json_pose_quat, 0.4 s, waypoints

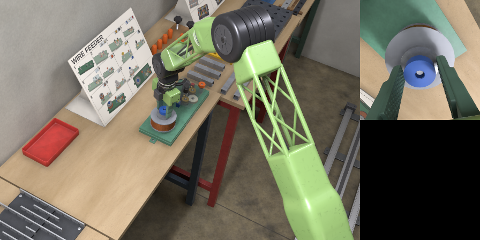R 931 -13 97, 0 0 -100, -100 -10 0, 45. Base. Camera -82 691 1352, 55 -42 -72, -53 -84 9
{"arm": {"position": [0.931, -0.013, 0.097], "rotation": [0.001, 0.740, -0.673, 0.002], "gripper": 0.045}, "base": [0.000, 0.000, 0.000]}

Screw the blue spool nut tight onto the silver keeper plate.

{"arm": {"rotation": [0.001, 0.917, -0.398, -0.002]}}
